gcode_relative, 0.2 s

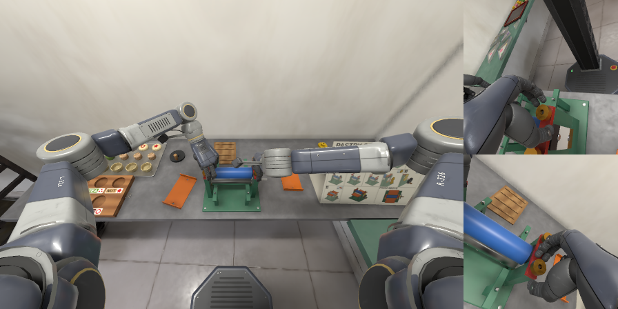R 469 -102 1019, 0 0 -100, 100 -2 0, 40, tips 15 19 124, 24 74 125, 6 74 125, -10 40 63, -22 39 57. L 473 104 1019, 0 0 -100, 78 62 0, 40, tips 15 -20 124, 24 -75 125, 7 -75 125, -10 -39 63, -21 -39 57. Base. Head 0 48. Camera 114 0 1528, 67 0 -75, 0 -100 0

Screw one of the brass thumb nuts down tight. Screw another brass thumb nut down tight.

T1 G91 G1 X-0.9 Y-1.0 Z0.0 A-0.4 B0.2 C19.0 S40.1
T2 G91 G1 X-0.6 Y0.4 Z0.3 A-0.1 B0.0 C19.1 S40.5
T2 M100 (little) -0.1 0.0 1.3
